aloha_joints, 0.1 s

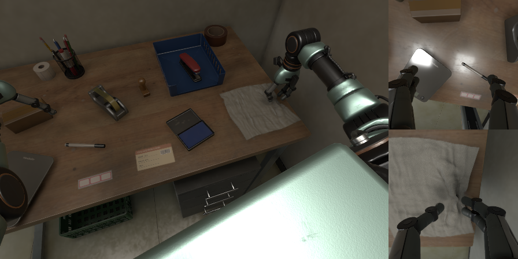R joints 12 54 79 52 -96 88, 447 -573 44, -1 0 -100, -13 -99 0, 32, tips 0 -26 145, 12 23 147, -12 23 147. L joints 56 0 58 0 -114 90, 656 237 160, 0 0 -100, 0 -100 0, 126, tips 0 75 145, 12 -74 147, -12 -74 147. Torso joints 779. Camera 117 -35 647, 48 -26 -84, -47 -88 0
[0.981, 0.000, 1.011, -0.001, -1.991, 1.571, 1.00, 0.000, 0.075, 0.145, 0.012, -0.074, 0.147, -0.012, -0.074, 0.147, 0.210, 0.942, 1.371, 0.913, -1.671, 1.536, 0.25, 0.000, -0.026, 0.145, 0.012, 0.023, 0.147, -0.012, 0.023, 0.147, 0.779]

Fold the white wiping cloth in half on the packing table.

[0.981, 0.000, 1.011, -0.001, -1.991, 1.571, 1.00, 0.000, 0.075, 0.145, 0.012, -0.074, 0.147, -0.012, -0.074, 0.147, 0.210, 0.946, 1.368, 0.913, -1.671, 1.532, 0.27, 0.000, -0.027, 0.145, 0.012, 0.025, 0.147, -0.012, 0.025, 0.147, 0.779]
